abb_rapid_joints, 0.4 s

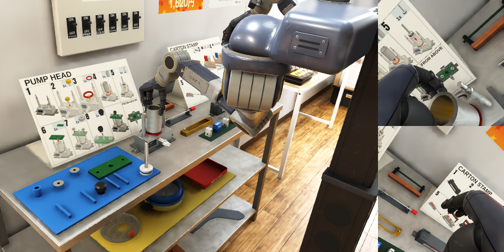R joints 75 78 -51 109 73 -96 22, 446 -353 351, 0 0 -100, 100 0 0, 96, tips 15 -12 123, 21 106 124, 4 106 125, -13 107 122, -28 104 102. L joints -63 55 59 74 -48 -67 -1, 575 -41 138, 0 4 -100, -100 9 1, 48, tips 16 -12 124, 24 -76 125, 6 -76 125, -10 -43 56, -22 -41 51. Torso joints 627. Base. Camera -182 752 643, 53 -71 -46, -78 -63 7
T_ROB_R: MoveAbsJ [75.3,78.0,-51.5,108.6,72.8,-96.4,22.0], vmax, fine, tool0;
T_ROB_R: g_MoveTo 96.0;
T_ROB_R: Set_thumb [14.9,-12.0,123.1];
T_ROB_R: Set_index [21.1,105.6,124.2];
T_ROB_R: Set_middle [3.9,106.3,125.3];
T_ROB_R: Set_ring [-12.5,106.7,121.6];
T_ROB_R: Set_little [-28.1,104.4,102.2];
T_ROB_L: MoveAbsJ [-63.1,55.1,59.1,73.8,-48.1,-67.3,-0.7], vmax, fine, tool0;
T_ROB_L: g_MoveTo 48.3;
T_ROB_L: Set_thumb [15.9,-12.4,124.4];
T_ROB_L: Set_index [23.7,-75.7,125.3];
T_ROB_L: Set_middle [6.4,-75.9,125.3];
T_ROB_L: Set_ring [-9.7,-43.1,55.8];
T_ROB_L: Set_little [-21.8,-41.5,51.2];
Set_torso [626.9];
Set_base [0.0,0.0,0.0];

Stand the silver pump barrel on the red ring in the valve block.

T_ROB_L: MoveAbsJ [-63.2,54.2,60.2,75.1,-45.3,-66.5,-1.7], vmax, fine, tool0;
T_ROB_L: g_MoveTo 45.3;
T_ROB_L: Set_thumb [15.9,-12.3,124.4];
T_ROB_L: Set_index [23.8,-76.2,125.3];
T_ROB_L: Set_ring [-9.8,-42.5,56.0];
T_ROB_L: Set_little [-21.2,-40.9,51.7];
Set_base [-0.1,0.2,0.0];
